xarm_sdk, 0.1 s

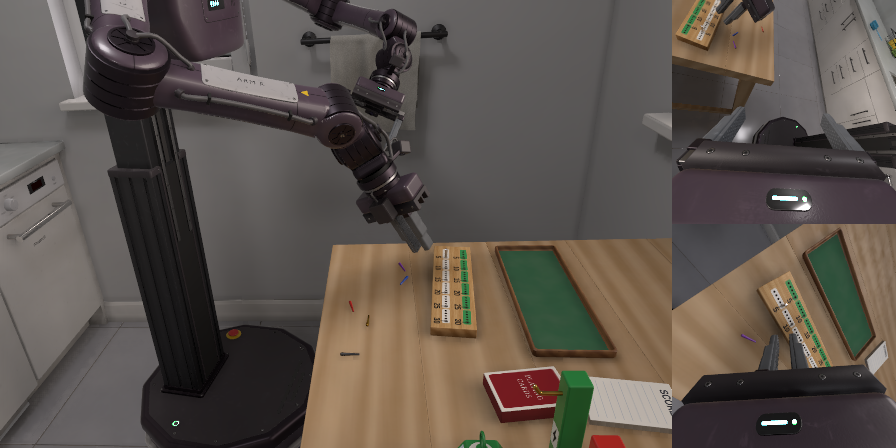R 552 -240 64, 49 6 -87, 82 -36 44, 14. L 402 41 173, -24 -75 -62, -91 -5 40, 110. Camera 619 -1030 489, -23 87 -44, 97 23 -6
right.set_servo_cartesian([552.0, -239.7, 64.2, 153.3, -13.1, 72.8])
right.set_gripper_position(112)
left.set_servo_cartesian([401.7, 41.4, 173.1, 147.0, -42.1, -63.5])
left.set_gripper_position(850)

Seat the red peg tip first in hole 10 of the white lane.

right.set_servo_cartesian([526.8, -263.1, 65.1, 148.3, 1.2, 79.3])
left.set_servo_cartesian([402.1, 41.4, 173.0, 147.0, -42.1, -63.6])
